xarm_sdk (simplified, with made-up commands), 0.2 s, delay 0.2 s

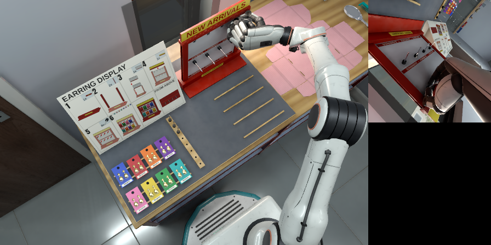R 763 -368 279, 100 -2 -3, 1 97 -25, 0, tips 24 49 154, 26 77 156, 10 64 89, -14 61 79, -31 60 72. Base. Camera 259 200 1096, 30 -20 -93, -56 -83 0
arm.set_servo_cartesian([762.9, -367.6, 278.9, -95.9, 75.6, -96.7])
arm.set_gripper_position(0)
arm.move_thumb(24.4, 49.3, 154.0)
arm.move_index(26.1, 77.4, 156.4)
arm.move_middle(9.5, 63.5, 89.4)
arm.move_ring(-14.4, 60.8, 79.3)
arm.move_little(-31.2, 59.5, 71.9)
base.move(0.0, 0.0, 0.0)

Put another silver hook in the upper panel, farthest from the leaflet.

arm.set_servo_cartesian([768.8, -367.5, 280.3, -96.4, 75.6, -97.2])
arm.move_thumb(27.3, 69.3, 144.0)
arm.move_index(30.0, 58.9, 145.9)
arm.move_middle(9.5, 63.7, 89.5)
arm.move_ring(-14.8, 60.6, 79.7)
arm.move_little(-30.6, 59.5, 71.9)
base.move(-0.1, -0.1, 0.0)
